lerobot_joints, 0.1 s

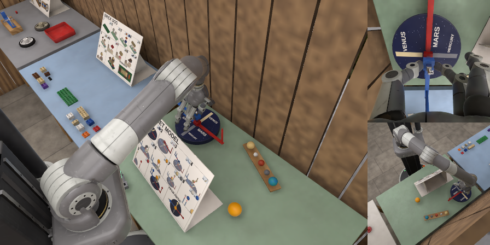R joints -22 71 36 69 -55 63 -157, 542 459 855, -7 2 -100, -92 -38 6, 21, tips 0 -24 175, 30 94 177, 0 21 177, -30 94 176. Torso joints 861. Base. Camera 267 -456 1881, 15 65 -75, 94 -32 -9
{"j1.pos": -22.3, "j2.pos": 70.6, "j3.pos": 35.7, "j4.pos": 69.5, "j5.pos": -55.3, "j6.pos": 63.1, "j7.pos": -157.1, "grip.pos": 14, "thumb_x.pos": 0.0, "thumb_y.pos": -23.8, "thumb_z.pos": 175.0, "index_x.pos": 30.3, "index_y.pos": 94.5, "index_z.pos": 176.6, "middle_x.pos": 0.0, "middle_y.pos": 20.9, "middle_z.pos": 177.2, "ring_x.pos": -30.3, "ring_y.pos": 94.1, "ring_z.pos": 175.9, "t1.pos": 860.8, "forward.pos": 0.0, "left.pos": 0.0, "turn_left.pos": 0.0}

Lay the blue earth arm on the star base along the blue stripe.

{"j1.pos": -22.6, "j2.pos": 72.3, "j3.pos": 35.2, "j4.pos": 68.7, "j5.pos": -55.5, "j6.pos": 61.6, "j7.pos": -156.6, "grip.pos": 4, "thumb_x.pos": 0.0, "thumb_y.pos": -4.6, "thumb_z.pos": 167.2, "index_x.pos": 30.3, "index_y.pos": 94.4, "index_z.pos": 176.7, "middle_x.pos": 0.0, "middle_y.pos": -8.9, "middle_z.pos": 164.0, "ring_x.pos": -30.3, "ring_y.pos": 94.1, "ring_z.pos": 175.8, "t1.pos": 860.8, "forward.pos": 0.0, "left.pos": 0.0, "turn_left.pos": 0.0}
